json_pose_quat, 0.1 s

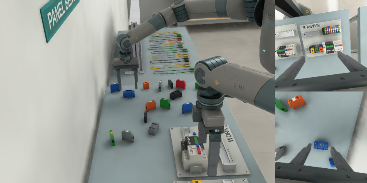R 597 -571 62, 0 0 -100, 99 -16 0, 76. L 483 274 247, 0 0 -100, 17 98 0, 128. Base. Camera 766 928 834, -13 -87 -47, -98 18 -6
{"right": {"position": [0.597, -0.571, 0.062], "rotation": [0.000, 0.763, 0.646, 0.002], "gripper": 0.076}, "left": {"position": [0.483, 0.274, 0.247], "rotation": [0.002, 0.088, 0.996, 0.000], "gripper": 0.128}, "base": [0.000, 0.000, 0.000]}

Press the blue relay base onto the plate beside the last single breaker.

{"right": {"position": [0.596, -0.572, 0.040], "rotation": [0.000, 0.760, 0.650, 0.002]}, "left": {"rotation": [0.002, 0.088, 0.996, -0.001]}}
